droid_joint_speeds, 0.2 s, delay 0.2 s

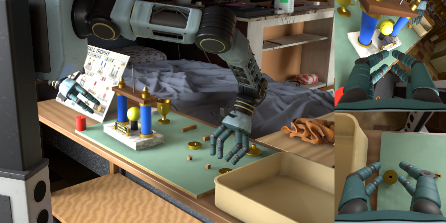R joints 40 88 -81 82 106 -80 -75, 223 -517 78, -46 26 -85, 48 88 0, 37, tips 18 -27 131, 19 27 131, -19 26 131, -19 -26 131. L joints 53 45 -90 98 -53 34 -139, 395 -6 128, -7 -86 -50, -85 -21 49, 5, tips 19 11 131, 19 -10 131, -19 -12 131, -19 11 131. Torso joints 778. Base. Camera -1089 -791 654, 90 31 -31, 32 -95 0

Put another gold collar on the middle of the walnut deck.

[0.00, 0.01, 0.00, 0.00, 0.00, 0.00, -0.01, 0.67, 0.000, 0.000, 0.000, 0.000, 0.000, 0.000, 0.000, 0.000, 0.000, 0.000, 0.000, 0.000, -0.01, 0.00, 0.01, -0.01, 0.01, 0.01, -0.02, 0.95, 0.000, 0.000, 0.000, 0.000, 0.000, 0.000, 0.000, 0.000, 0.000, 0.000, 0.000, 0.000, 0.000, 0.000, 0.000, 0.00]
